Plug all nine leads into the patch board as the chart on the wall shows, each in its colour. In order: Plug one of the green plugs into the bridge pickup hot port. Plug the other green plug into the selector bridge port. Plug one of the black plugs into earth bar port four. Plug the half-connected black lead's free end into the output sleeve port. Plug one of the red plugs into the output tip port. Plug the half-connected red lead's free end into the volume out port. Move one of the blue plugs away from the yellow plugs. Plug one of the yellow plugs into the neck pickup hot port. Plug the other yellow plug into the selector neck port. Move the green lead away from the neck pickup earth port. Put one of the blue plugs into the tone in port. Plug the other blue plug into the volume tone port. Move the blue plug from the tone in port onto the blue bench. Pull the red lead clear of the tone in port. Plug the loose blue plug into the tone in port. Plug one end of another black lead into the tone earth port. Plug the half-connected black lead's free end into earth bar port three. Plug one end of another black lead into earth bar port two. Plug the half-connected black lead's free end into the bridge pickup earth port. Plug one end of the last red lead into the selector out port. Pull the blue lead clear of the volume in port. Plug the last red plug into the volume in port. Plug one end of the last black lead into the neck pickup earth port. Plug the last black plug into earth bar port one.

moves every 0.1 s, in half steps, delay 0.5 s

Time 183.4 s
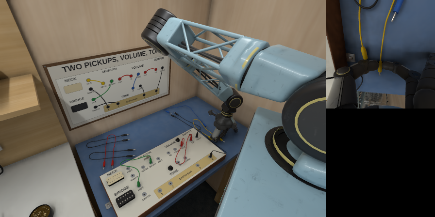C536 R584680424500600500577500564006t500483658i530625657m500513660r470624657e500534405

R500506500t500513494i500492506r500492506
Rt500511495i500492506m500484491r500492506
Rt500509496i500492506m500485492r500492506
hold
hold
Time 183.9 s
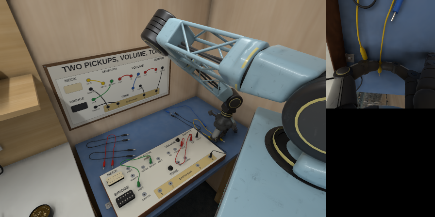C536 R585680425501600501577499564003t500484656i530620661m500511658r470620661e499535405

Rt500510495i500493505m500484491r500492506
hold
hold
R497504498
R497500498
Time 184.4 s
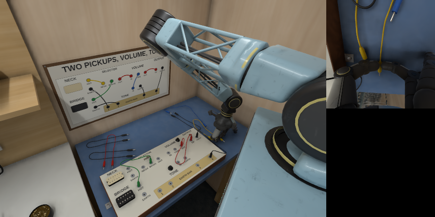C536 R585680425502600501577498564002t500485656i530617663m500511658r470617663e499535404

R498490499
R498480499i500493505m500483490r500492505
R500472500e502476501
R500468500t500513493i500496503m500480488r500494503e501480498
R500478500r500494503e497484498
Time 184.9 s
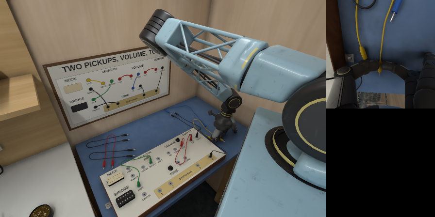C536 R585680425502600502577498564002t500485657i530616664m500511659r470616664e499535404

R500490500m500479487r500495503e498490499
Rt500514492i500500499m500478486r500496502e500498500
hold
Rt500515491i500499500m500477484r500498501
R500490500i500494503m500476484r500498501
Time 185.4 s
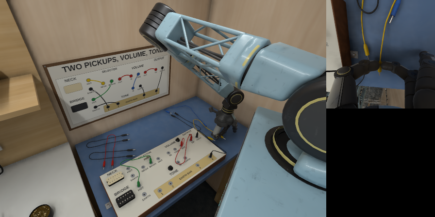C536 R584674424500600500577500564002t500485657i530608670m500511659r470605671e499530404

R500472500t500515490i500492504m500475483
R500450500502498501500t500516490i500493504m500475482r500498501
R499432502502494501500i500495503m500474482r500498501
R496418510503490502500t500516489i500496502m500474481r500497502e496434483
R494404517504486505500e494426480
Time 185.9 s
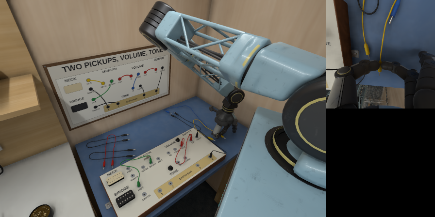C536 R584673425500600500577500564001t500486657i530605671m500511660r470600673e499529404

R490398527506484509500e503418480
R487398536506482509500t500517489i500499501m500473481r500498501e508416479
R484402542506482509500e509420478
R479402548506482509500e510424476
R480402551506482509500e514428478
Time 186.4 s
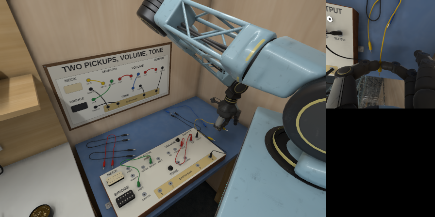C536 R584657426498600502573500568001t500486657i530597675m500511660r470597675e498517401

R482402552506480509500e516430477
R482402552507480511500e520434479
R480404551507482511500
R480404551505482510500
R480402551505482510500
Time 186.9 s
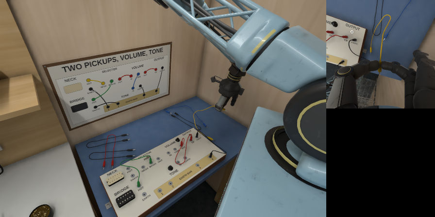C536 R579628438490599508560500580001t500486657i530596676m500511660r470595676e500493394

R480402551504480512500
R482402552504480512500
R482404552504482512500
R482404552504482512500
R482410548504482512500
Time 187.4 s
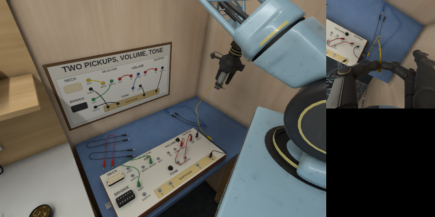C536 R573603451479597511546500589001t500486657i530595676m500511660r470595676e505476388

R484422542503482511500
R488438535503482511500
R490452527504480512500
R495470516503486511500
R499486506501494506500
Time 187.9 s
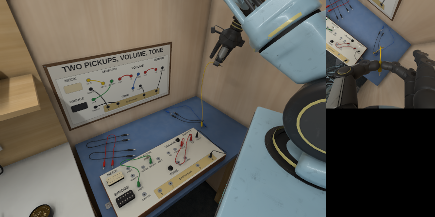C536 R568577464468594510530500595001t500486657i530595676m500511660r470595676e514465385

hold
hold
hold
hold
R482500496501492506500
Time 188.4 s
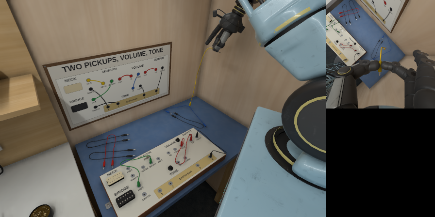C536 R566567470460591507517500599001t500486657i530595676m500511660r470595676e520461386

R461500490501484510500
R454500488503482511500
R455500486500482512500
R455500486500482512500
R452500487500482512500
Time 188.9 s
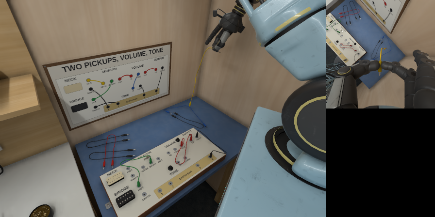C536 R564567470458591506515500599001t500486657i530595676m500511660r470595676e521461386

R433500482500480512500
R418500477500480512500
R406500472499482513500
R406500472497482512500
R408500473497480512500m500473479r500499500
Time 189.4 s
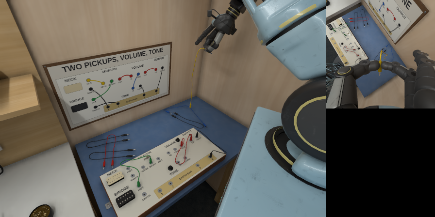C536 R552567466449586499498500600001t500486657i530595676m500511660r470595676e521459385

R409500476497480512500
R426500480497482512500
R444500484497482512500
R455500489497482512500
R454502490495482511500
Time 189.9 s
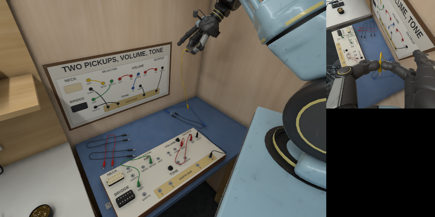C536 R529567459441580489481500598001t500486657i530595676m500511660r470595676e516458380

R454520488495482511500
R455540489495480511500
R472560492495482511500
R487574494495482511500
R493584481495482511500
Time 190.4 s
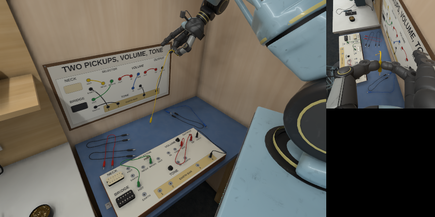C536 R513567455437574476465500594001t500486657i530595676m500511660r470594676e514459380

R485588467494482510500e486564538
R472582450494482510500
R463572435494482510500
R460560421495482508500
R456554411493482507500
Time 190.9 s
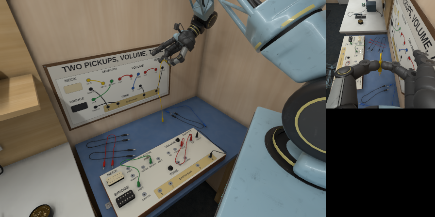C536 R506580452435567463450500587001t500486657i530595676m500511660r470594676e513469388

R452554407493482507500
R451554408493480507500
R453552409491480506500
R454552408490480508500
R453554409490482508500
